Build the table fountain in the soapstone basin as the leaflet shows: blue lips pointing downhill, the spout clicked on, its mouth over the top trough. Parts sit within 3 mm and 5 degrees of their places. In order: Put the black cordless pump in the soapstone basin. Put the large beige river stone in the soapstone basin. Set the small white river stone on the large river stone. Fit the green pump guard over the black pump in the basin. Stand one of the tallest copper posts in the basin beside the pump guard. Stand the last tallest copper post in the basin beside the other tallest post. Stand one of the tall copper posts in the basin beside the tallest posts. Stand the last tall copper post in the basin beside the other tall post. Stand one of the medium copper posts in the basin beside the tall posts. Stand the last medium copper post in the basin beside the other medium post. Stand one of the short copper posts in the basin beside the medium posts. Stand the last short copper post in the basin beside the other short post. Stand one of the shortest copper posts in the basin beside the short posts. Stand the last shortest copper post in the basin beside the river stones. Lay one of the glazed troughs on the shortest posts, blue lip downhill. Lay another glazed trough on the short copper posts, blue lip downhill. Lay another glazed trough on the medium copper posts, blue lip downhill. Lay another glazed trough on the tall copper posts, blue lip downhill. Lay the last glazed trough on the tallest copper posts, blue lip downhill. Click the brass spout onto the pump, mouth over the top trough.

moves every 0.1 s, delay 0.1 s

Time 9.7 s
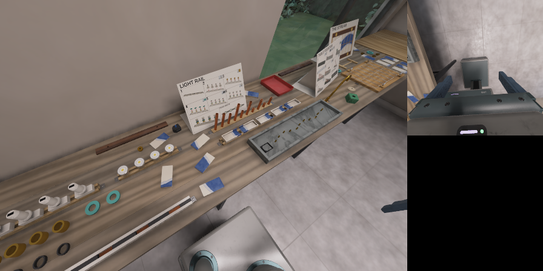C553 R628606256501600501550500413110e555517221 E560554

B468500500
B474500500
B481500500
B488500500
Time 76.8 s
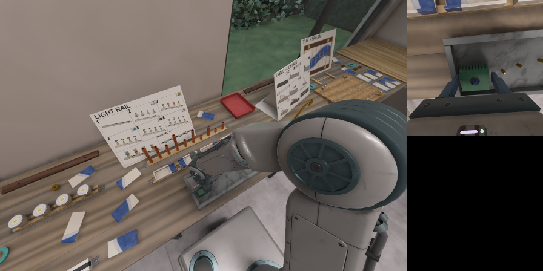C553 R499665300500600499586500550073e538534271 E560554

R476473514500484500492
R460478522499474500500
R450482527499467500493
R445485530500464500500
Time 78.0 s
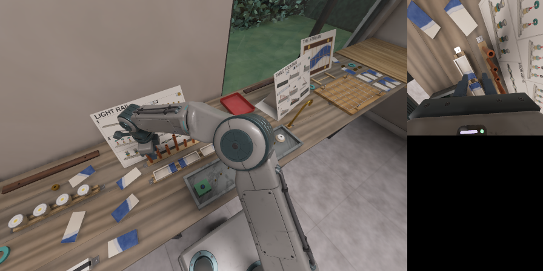C553 R440640331500600499470501595029e514565293 E560554

R475494513501483501500
R488496507501491501500
hold
hold
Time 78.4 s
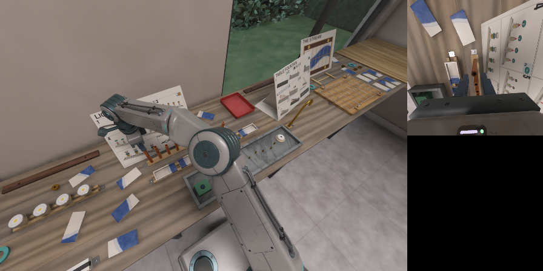C553 R431638336500600500450500587029e507571293 E560554

hold
hold
hold
R499511498
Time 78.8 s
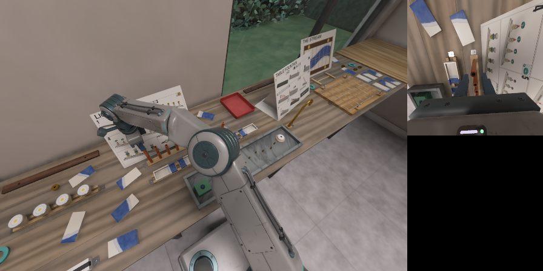C553 R431638336500600500450500587029e507571293 E560554

R499521497
R499526497
R500521499
R500512499
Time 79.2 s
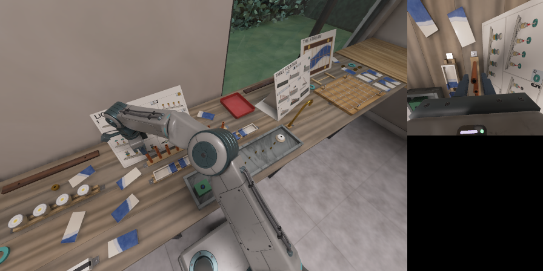C553 R431647336500600500450500587029e507573294 E560554

R500504500500500500479
hold
hold
hold
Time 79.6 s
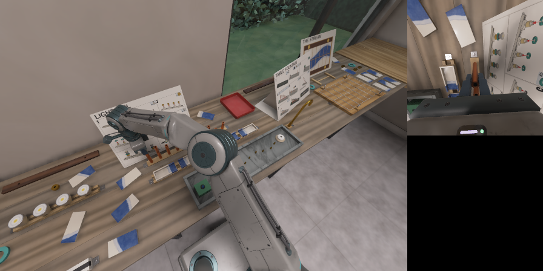C553 R431648336500600500450500587015e507574295 E560554

R500498500
R500488500
R502477499
R509470497e511484498
R519470494e521477498
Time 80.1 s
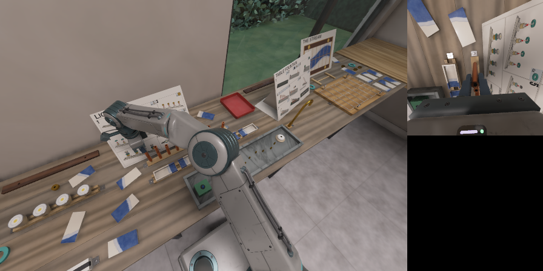C553 R431642335500600500450500587015e507572294 E560554

R535476490e536468498
R548484485
R557492482
R561496480
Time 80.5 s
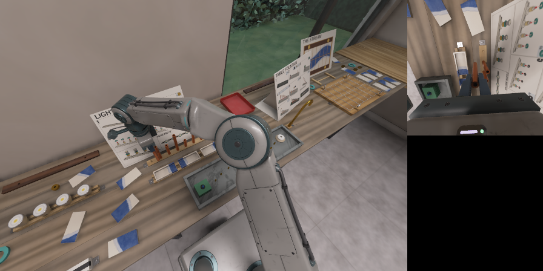C553 R450634330500600501450499587015e527555291 E560554

R563498479499500500500
R564498479
R564498479
R563498479499500500500
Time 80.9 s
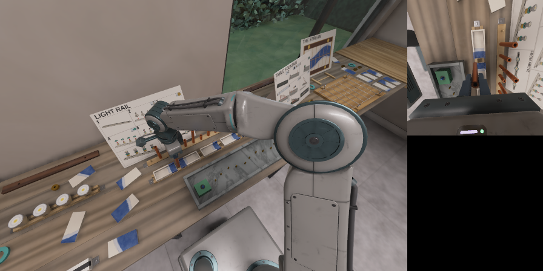C553 R477634321500600501450499587015e547541282 E560554

R563497480
R563498480
R560499480e534481464
R554501482e528485466
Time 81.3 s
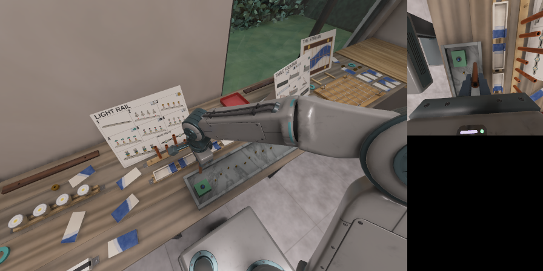C553 R500633314500600501450499587015e560533271 E560554

R539506487
R523510492
R509508497
R503503500
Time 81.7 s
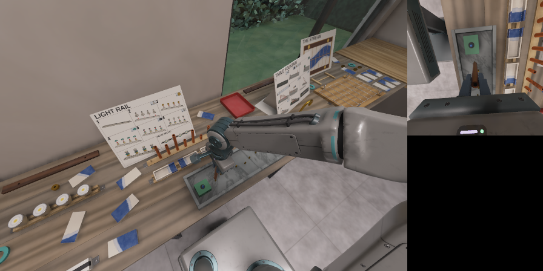C553 R514637309500600500450500587015e568529261 E560554

hold
hold
R500504500
R500509500
R501511500
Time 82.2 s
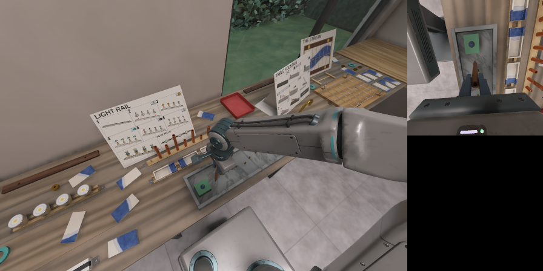C553 R514637310500600500450500587015e568529262 E560554

R500510500
R500510499
R500510499
R500509500
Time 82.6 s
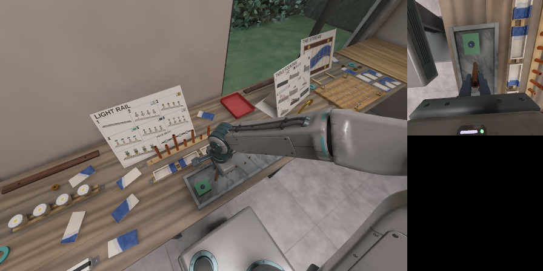C553 R514642310500600500450500587015e568531265 E560554

R500508500
hold
hold
R500501500500500500510
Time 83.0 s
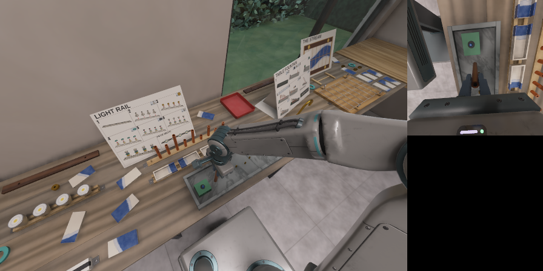C553 R514645310500600500450500587015e568532267 E560554

hold
hold
hold
R500498499
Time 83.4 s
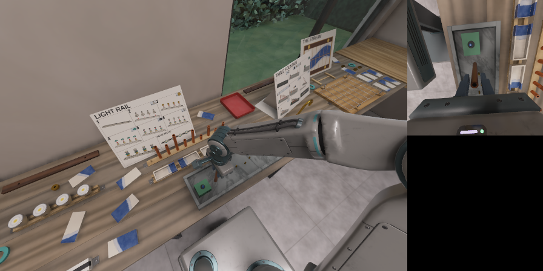C553 R514645310500600500450500587025e568532267 E560554

R500489500
R500479500
R498473502
R493473506
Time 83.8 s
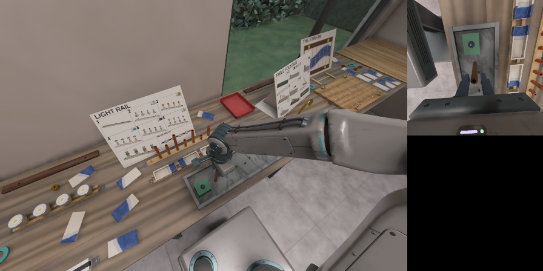C553 R514641309500600500450500587025e568530264 E560554

R480482519
R467492530
R458501538
R455504540500500500503
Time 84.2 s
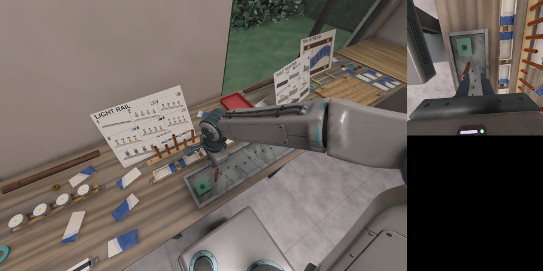C553 R504633318500600500450500587025e563535272 E560554

R454505540
R454506541
R454506541
R454505541
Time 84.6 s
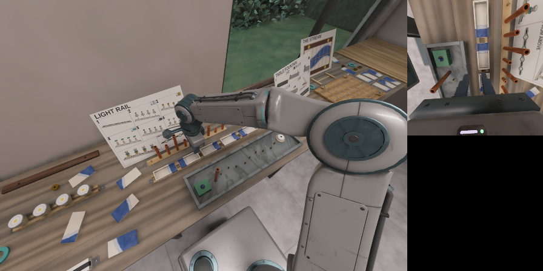C553 R487634333500600499450501587028e553545286 E560554

R457505538
R461505535
R470504527501501500500
R479502518
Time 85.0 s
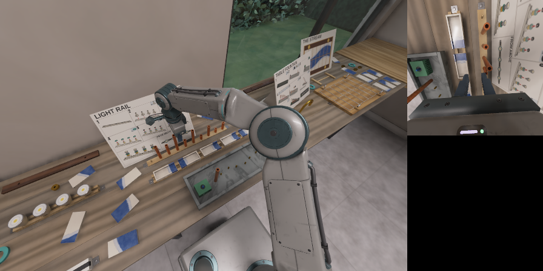C553 R467637351500600499450501587028e533562298 E560554

R490500509501500500500
hold
hold
hold
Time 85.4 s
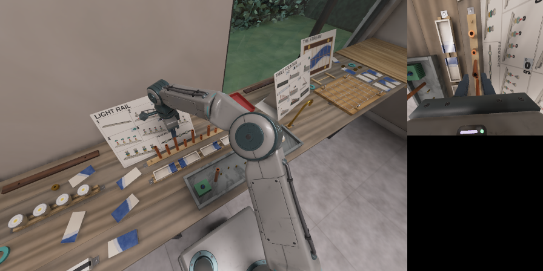C553 R463637354500600500450500587028e530565299 E560554

hold
R499512501
R499524502
R499528501500499500500
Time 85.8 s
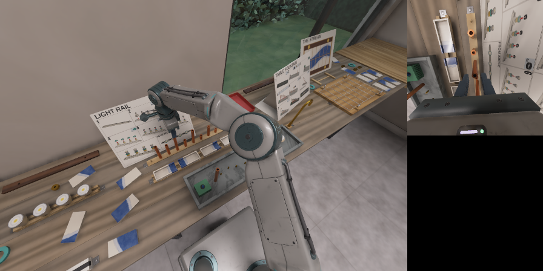C553 R463640355500600500451500587028e530566300 E560554

R500522500
R500513499
R500505500
hold
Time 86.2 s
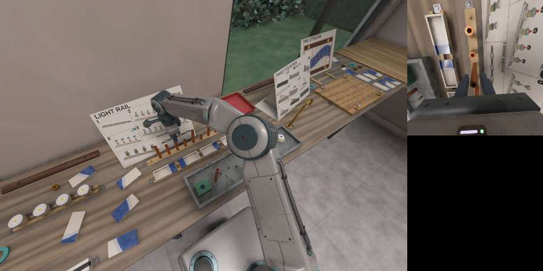C553 R463648355500600500450500586028e529569301 E560554

hold
R501499500500500500480
hold
hold
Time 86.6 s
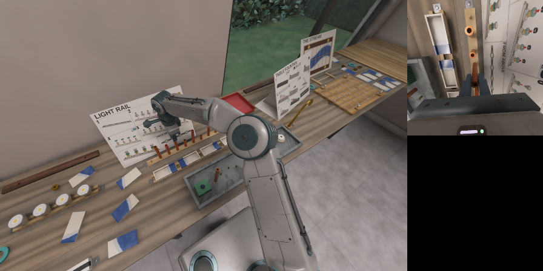C553 R463648355500600500450500586015e529569301 E560554

hold
R500498500
R500489500
R501480499e504493497
R509475494e512485495
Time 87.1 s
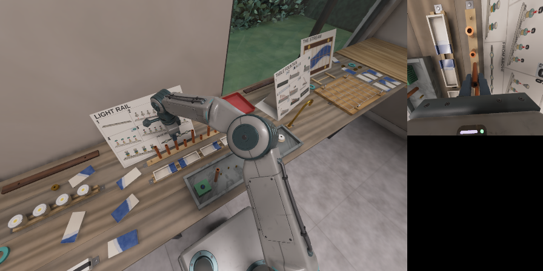C553 R463644354500600500450500586015e530568301 E560554

R519477488
R532484479
R542491472
R549496468
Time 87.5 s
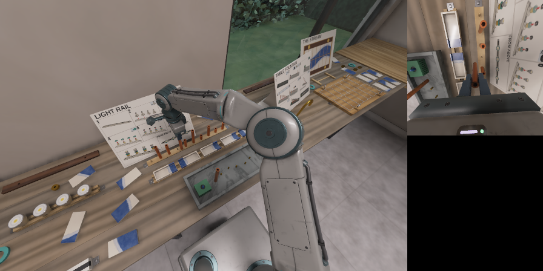C553 R473638348500600501450500586015e538560297 E560554

R550497467
R549498467
R549498467499501500500
R550498467e536476468
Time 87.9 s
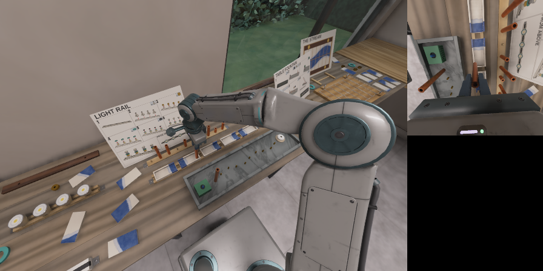C553 R493638335500600501450500587015e555546287 E560554

R549498468e533478466
R546498470
R541498473
R531498479500500500500
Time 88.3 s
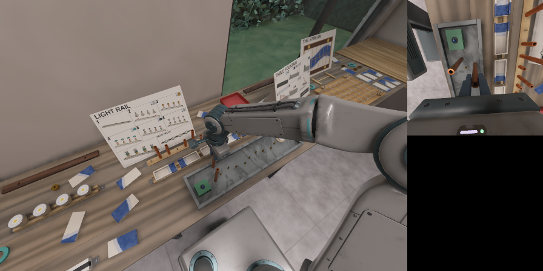C553 R513637322500600500450500587015e568536272 E560554

R521499486
R510499493
R503499498
hold
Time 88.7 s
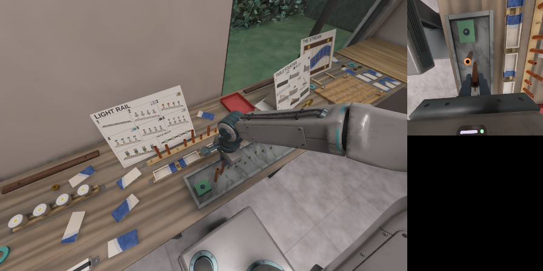C553 R521637317500600500450500587015e572531264 E560554

hold
R500504500
R499509499
R499511499
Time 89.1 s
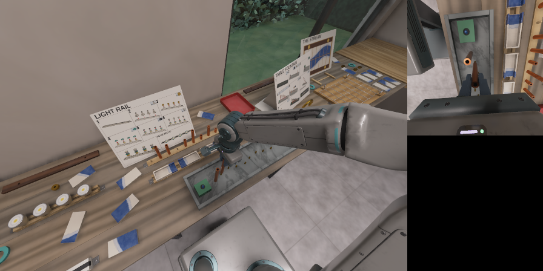C553 R521638317500600500451500587015e572531264 E560554

R500510500
R500509500
R500509500
R500509500
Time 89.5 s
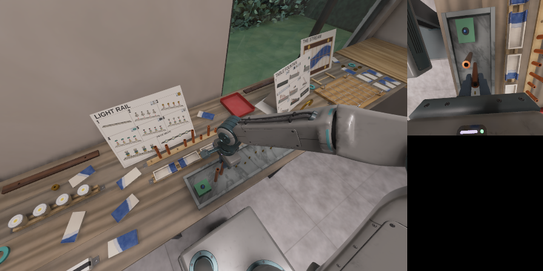C553 R521643317500600500451500587015e572533267 E560554

R500508499
R500504499
hold
hold
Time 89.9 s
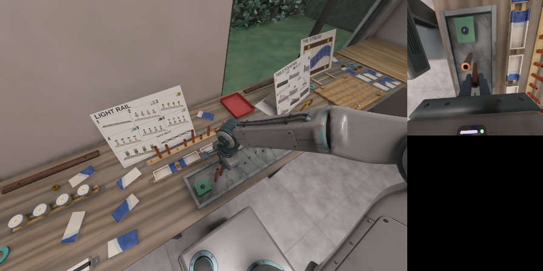C553 R521645317500600501450500587015e572534269 E560554

R500501500499500501510
R500499500
R500489500
R500478500
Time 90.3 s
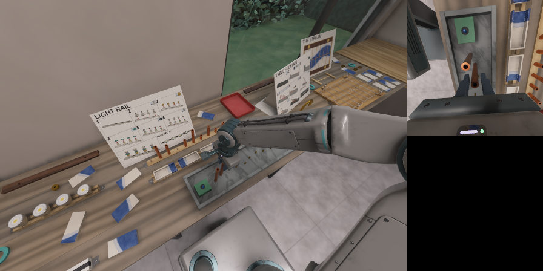C553 R521645317500600500450500587025e572534268 E560554

R496472501
R489474504
R472484510
R456496515
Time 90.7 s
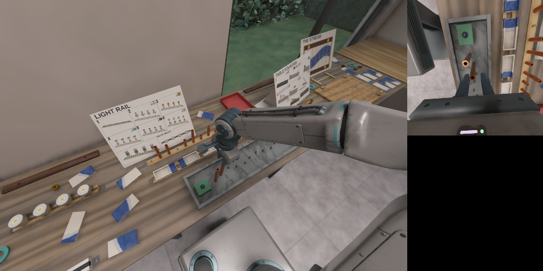C553 R515634319500600500451500587025e570532266 E560554

R444505518
R441508519500500499503
R440509518
R440510519
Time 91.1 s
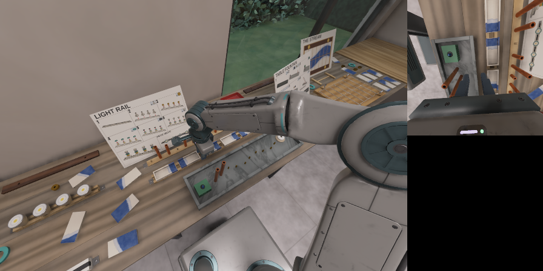C553 R491636326500600499450501587028e556541281 E560554

R440510519
R440509519
R440509519
R441510519501499500500
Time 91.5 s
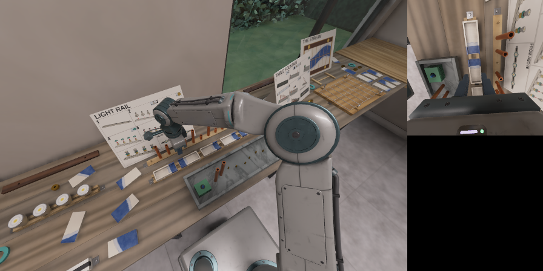C553 R466640334500600499451501587028e537553293 E560554

R444509518
R449508516
R461506512
R474504509
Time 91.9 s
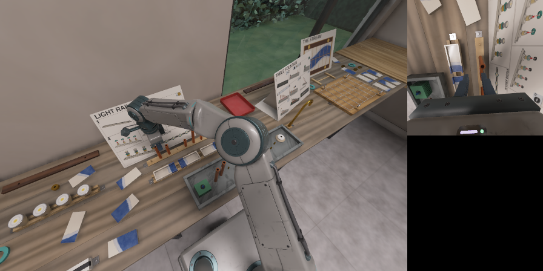C553 R446643340500600499450501587028e522565296 E560554

R487501505
R496500502
hold
hold
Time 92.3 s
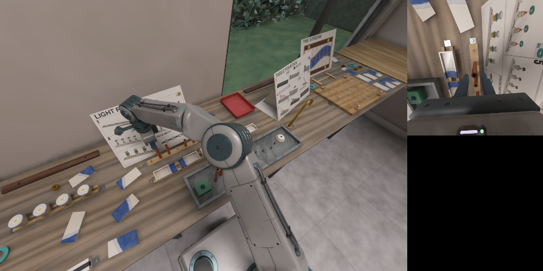C553 R441643342500600499450500587028e515570297 E560554

hold
R500511500
R501523500
R501528499
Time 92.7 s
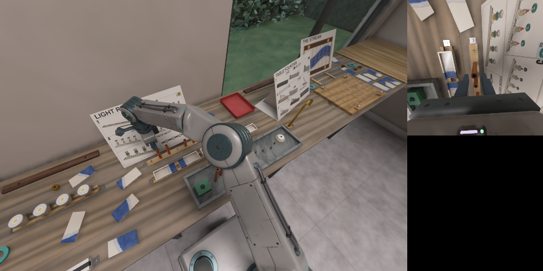C553 R441646342500600500450500587028e515571297 E560554

R501522499
R500512499501500500500
R500505500501500500480
hold
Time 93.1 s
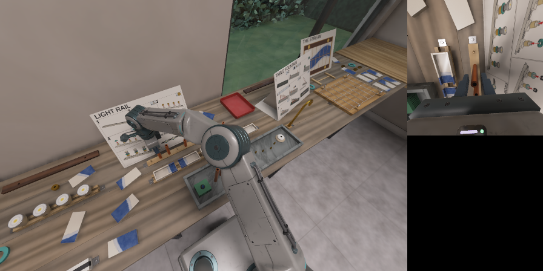C553 R441654342500600500450500587028e514574298 E560554

hold
hold
R500497500
R500488500
R503478500e505492499
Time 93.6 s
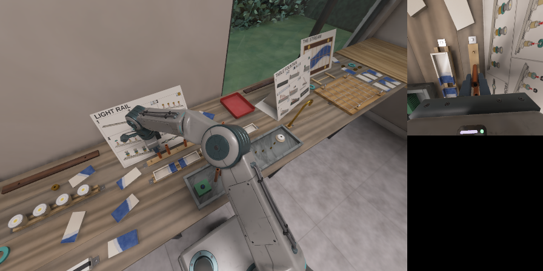C553 R441654342500600500450500587015e515573298 E560554

R514475497
R529478494
R545485491
R557492489499501500500
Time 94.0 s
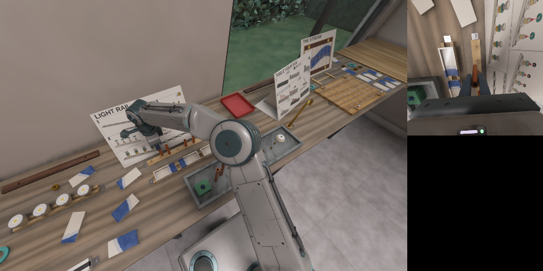C553 R450645340500600501450499586015e526563297 E560554

R563497488
R563498488499500500500
R562498487
R563498487
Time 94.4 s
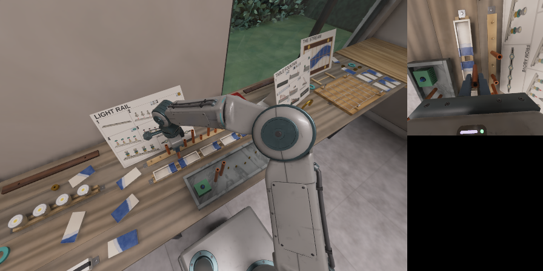C553 R475644336500600501450499587015e546551291 E560554

R563498487
R563498487e543482478
R563498488
R562499488
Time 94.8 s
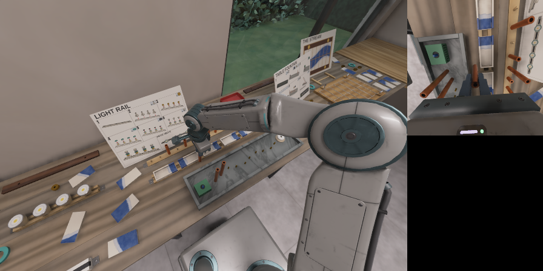C553 R502644330500600501450499587015e565542281 E560554

R559499488
R554499489
R542498492
R528499494
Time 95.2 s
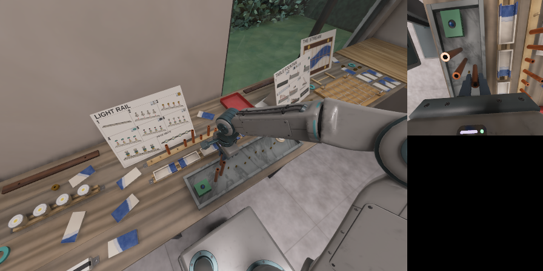C553 R523644327500600501450500587015e574538273 E560554

R514500497500500500500
hold
R500499500
hold
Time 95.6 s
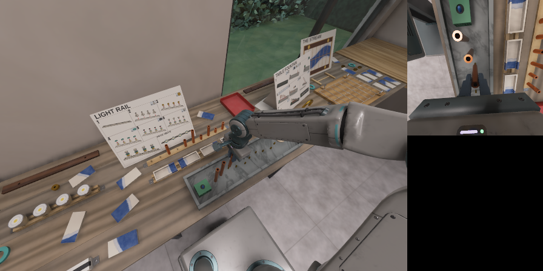C553 R531644325500600501450500587015e578536269 E560554

R500500500
R499505500
R499511500
R499514500
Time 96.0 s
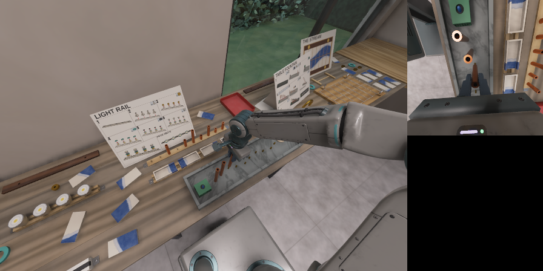C553 R531645325500600501450499587015e578537270 E560554

R500513499
R500511499
R500510500
R500507500
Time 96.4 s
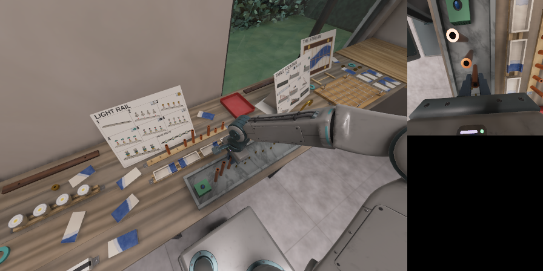C553 R531650325500600501450500587015e577539273 E560554

hold
hold
R500500500499500500510
R500498500
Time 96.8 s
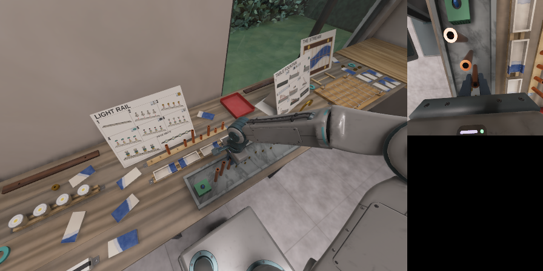C553 R531651325500600501450499587015e577540274 E560554

R500489500
R501480500
R499474501
R495475505
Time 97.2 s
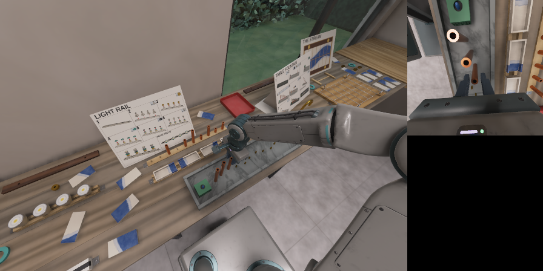C553 R531646325500600500450500587025e577537270 E560554

R484482515
R472490526
R462498535
R459504538500500500503
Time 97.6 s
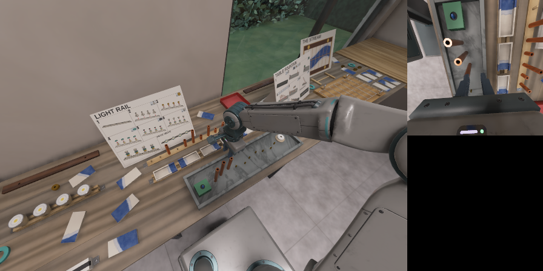C553 R524639331500600500450500587025e574538273 E560554

R457506539
R457506539
R457506539
R458506538
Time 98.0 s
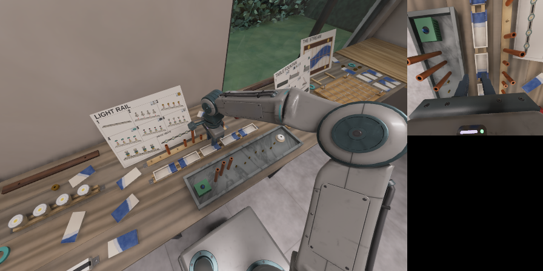C553 R506641347500600499450500587028e563550289 E560554

R461506536
R465505533
R473503525501500500500
R482502517
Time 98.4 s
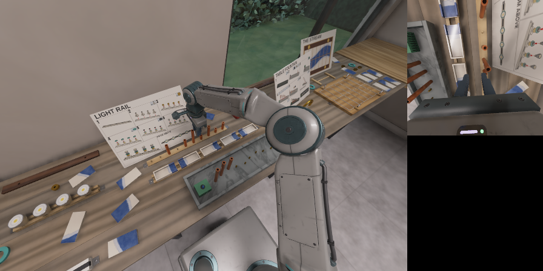C553 R490643362499600499450501587028e548563300 E560554

R491501508
hold
hold
hold
